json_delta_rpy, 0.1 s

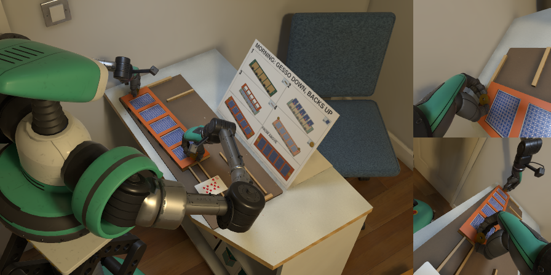R 457 -23 823, -1 0 -100, 6 100 0, 20, tips 14 28 124, 23 62 125, 6 63 125, -10 43 56, -22 42 51. L 540 344 824, 0 0 -100, -74 -67 0, 20, tips 15 -30 124, 24 -66 125, 6 -64 125, -10 -41 58, -21 -40 53. Base. Camera -326 -750 2099, 51 44 -74, 66 -75 1

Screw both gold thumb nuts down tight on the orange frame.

{"right": {"position": {"x": 0.1, "y": 0.4, "z": 0.0}, "rotation": {"roll": 0.2, "pitch": 0.0, "yaw": -7.6}, "grip": 0.05}, "left": {"position": {"x": -0.3, "y": 0.1, "z": 0.9}, "rotation": {"roll": 0.2, "pitch": 0.0, "yaw": -10.0}, "grip": 0.06}}
